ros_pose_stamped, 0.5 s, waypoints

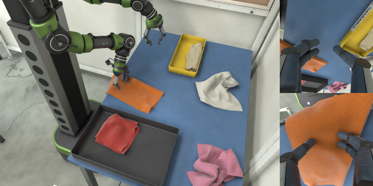R 280 22 18, 1 0 -100, 7 100 0, 48, tips 0 -33 146, 12 32 147, -12 32 147. L 380 259 152, 10 -11 -99, 91 42 5, 29, tips 0 23 145, 12 -23 147, -12 -22 146. Base. Camera 682 -713 892, -24 61 -75, 93 37 0
right_pose: {position: {x: 0.2800, y: 0.0219, z: 0.0182}, orientation: {x: 0.036, y: 0.999, z: 0.000, w: 0.003}}
right_gripper: {position: 0.0484}
right_thumb: {thumb_x: 0.0000, thumb_y: -0.0333, thumb_z: 0.1457}
right_index: {index_x: 0.0115, index_y: 0.0323, index_z: 0.1466}
right_middle: {middle_x: -0.0115, middle_y: 0.0321, middle_z: 0.1466}
left_pose: {position: {x: 0.3797, y: 0.2592, z: 0.1520}, orientation: {x: 0.539, y: 0.839, z: -0.018, w: 0.071}}
left_gripper: {position: 0.0289}
left_thumb: {thumb_x: 0.0000, thumb_y: 0.0235, thumb_z: 0.1452}
left_index: {index_x: 0.0115, index_y: -0.0226, index_z: 0.1465}
left_middle: {middle_x: -0.0115, middle_y: -0.0224, middle_z: 0.1461}
base: {forward: 0.0000, left: 0.0000, turn_left: 0.000}

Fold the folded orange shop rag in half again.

right_pose: {position: {x: 0.2781, y: 0.0214, z: 0.0167}, orientation: {x: -0.035, y: 0.999, z: -0.001, w: -0.001}}
right_gripper: {position: 0.0493}
right_thumb: {thumb_x: 0.0000, thumb_y: -0.0339, thumb_z: 0.1454}
right_index: {index_x: 0.0115, index_y: 0.0331, index_z: 0.1465}
right_middle: {middle_x: -0.0115, middle_y: 0.0324, middle_z: 0.1470}
left_pose: {position: {x: 0.3800, y: 0.2592, z: 0.1519}, orientation: {x: 0.539, y: 0.839, z: -0.017, w: 0.071}}
left_gripper: {position: 0.0290}
left_thumb: {thumb_x: 0.0000, thumb_y: 0.0242, thumb_z: 0.1454}
left_index: {index_x: 0.0115, index_y: -0.0229, index_z: 0.1466}
left_middle: {middle_x: -0.0115, middle_y: -0.0228, middle_z: 0.1459}
